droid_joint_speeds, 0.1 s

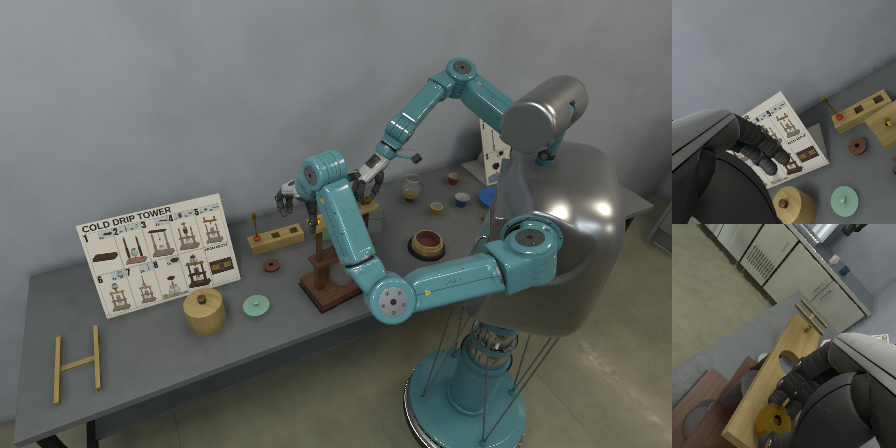R joints 120 30 -114 109 87 -40 33, 473 -30 329, 1 1 -100, 63 78 1, 21, tips 12 29 124, 22 65 125, 4 64 126. L joints 78 36 -28 89 62 -102 7, 561 257 448, 0 0 -100, -90 43 0, 74, tips 15 -2 124, 21 -91 126, 4 -91 125. Torso joints 351. Base. Camera 223 960 1104, 25 -71 -65, -94 -35 2

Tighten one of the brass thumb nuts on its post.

[0.01, -0.03, -0.01, 0.01, -0.09, -0.01, 0.16, 0.93, -0.036, -0.130, 0.050, 0.000, 0.080, 0.030, -0.002, 0.058, 0.025, 0.00, 0.00, 0.00, 0.00, 0.00, 0.00, 0.00, 0.22, 0.000, 0.000, 0.000, 0.000, 0.000, 0.000, 0.000, 0.000, 0.000, 0.000, 0.000, 0.000, 0.00]
